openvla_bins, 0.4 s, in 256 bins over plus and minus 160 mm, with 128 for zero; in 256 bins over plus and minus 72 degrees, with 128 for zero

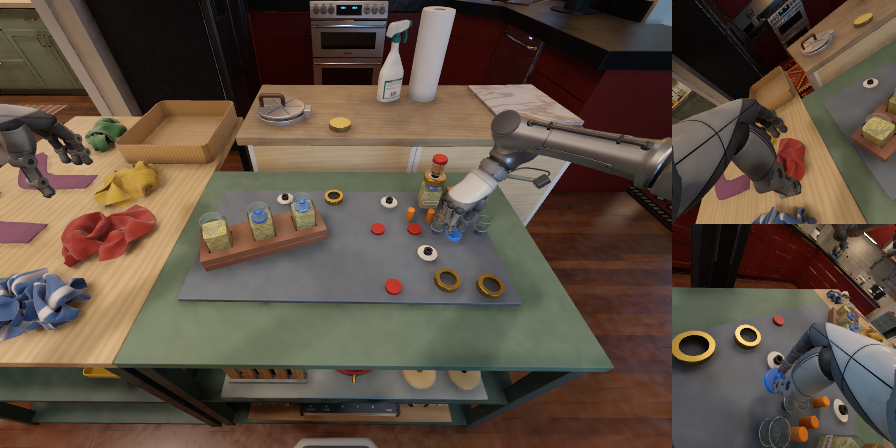R 301 11 701, 0 70 72, -91 30 -29, 2, tips 16 37 134, 17 63 135, 7 47 72, -11 45 64. L -480 -92 495, -1 70 72, 10 72 -69, 78, tips 11 -4 134, 25 -97 136, 7 -98 135, -11 -98 131. Base. Head 0 46. Camera 598, 0 -70 -72

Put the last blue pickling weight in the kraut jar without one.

128 128 128 128 128 128 1 128 128 128 128 128 128 128 128 128 128 128 128 128 128 128 128 128 128 191 128 128 128 128 128 128 128 128 128 128 128 128 128 128 128 128 128
